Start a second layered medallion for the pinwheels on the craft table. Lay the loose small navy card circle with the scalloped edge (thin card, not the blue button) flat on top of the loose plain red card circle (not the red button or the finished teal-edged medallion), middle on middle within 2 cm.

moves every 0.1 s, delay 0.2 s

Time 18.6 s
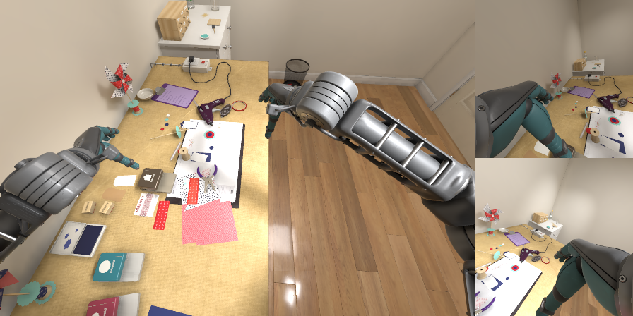C558 R518596344475595517492481598096t515488623i521606624m504606625r487607622e605581262 L424602321516589542561524425096t515512623i521394624m504394625r487393622e366605231

hold
B500499496
B500497485
B500495470
B500493456
B500490444
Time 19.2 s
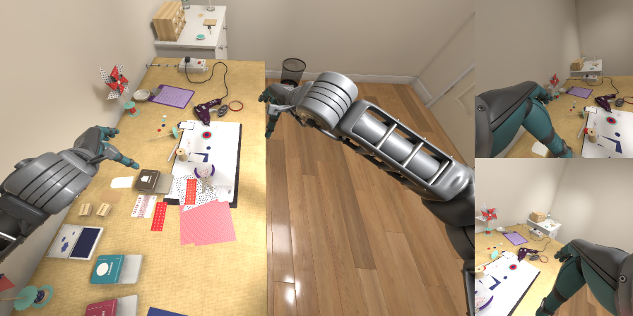C557 R517591343476595517494481598096t515488623i521606624m504606625r487607622e602576261 L423597321517589542560524424096t515512623i521394624m504394625r487393622e363600231

B501488435
B502487429
B503487426
B503487427
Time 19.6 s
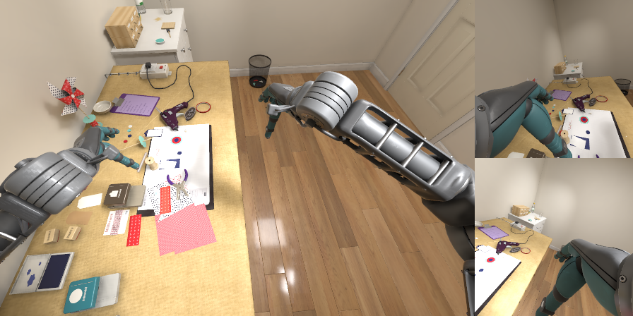C557 R522592347476595517495481598096t515488623i521606624m504606625r487607622e604577265 L428598327518589541559524423096t515512623i521394624m504394625r487393622e365601235

B503488431
B504489437
B504491447
B503494459
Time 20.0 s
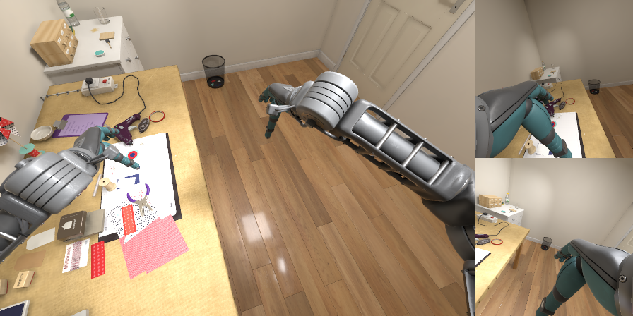C557 R523595346476595517495481598096t515488623i521606624m504606625r487607622e606580264 L429601325517589541559524423096t515512623i521394624m504394625r487393622e367604233

B502496474
B501498488
hold
hold
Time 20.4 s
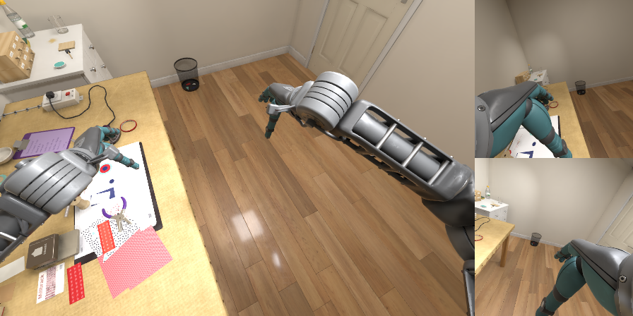C557 R520595347475595517493481598096t515488623i521606624m504606625r487607622e606580265 L426601324517589542560524424096t515512623i521394624m504394625r487393622e367604235

hold
hold
hold
hold
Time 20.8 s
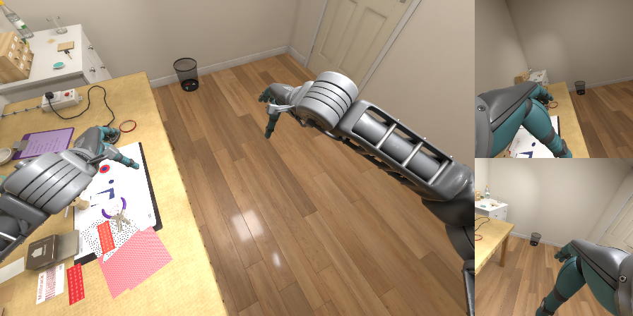C557 R520595347475595517493481598096t515488623i521606624m504606625r487607622e606580265 L426601324517589542561524424096t515512623i521394624m504394625r487393622e367604235

Li498500500m500512501r500507501
Li496500500m500543488r500533498
Li495500500m501558464r502561474
Lm502542455r502554453
Li498500500m502518467r504528451
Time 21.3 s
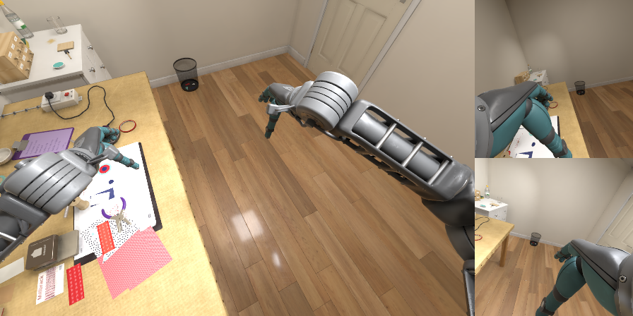C557 R520595347475595517493481598096t515488623i521606624m504606625r487607622e606580265 L426601324517589542561524424093t515512623i519395624m504413624r487406623e367604235

Lm501504486r501507474
Lm500502493
Lm500501495r500500495
L498500500501499501500t500497501i500503501
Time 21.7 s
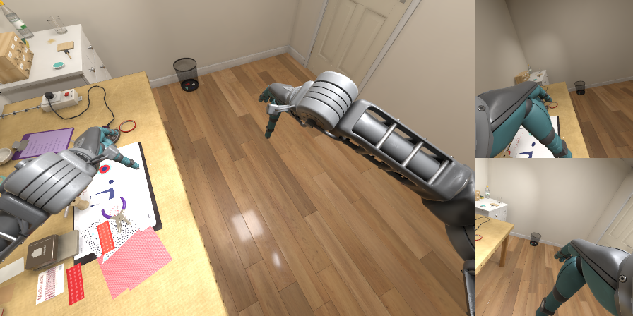C557 R520595347475595517493481598096t515488623i521606624m504606625r487607622e606580265 L426601324517589542561524424072t515512623i515395624m506456579r490460571e367604235

L494501501504497502500t500488503i500512503m500500497
L489502502506494503500t500496501i500504501m500500499
L486503502508492504500t500496501i500505501
L483505503509490504500t500490502i500513502m500500499r500499498
